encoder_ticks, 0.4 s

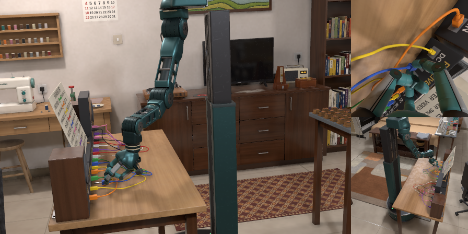R joints -62 25 59 -4 -83 54, 391 373 36, 69 10 -72, 71 11 70, 22, tips 0 29 106, 13 8 150, -12 7 149. Torso joints 763. Base. Camera 183 1849 628, -4 -97 -23, -100 6 -5
1341,2332,2717,2002,1109,2662,22,0,29,106,13,8,150,-12,7,149,763,0,0,2048

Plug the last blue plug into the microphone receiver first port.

1356,2344,2698,2003,1118,2648,7,0,29,106,-4,-2,138,5,-3,138,763,0,0,2048
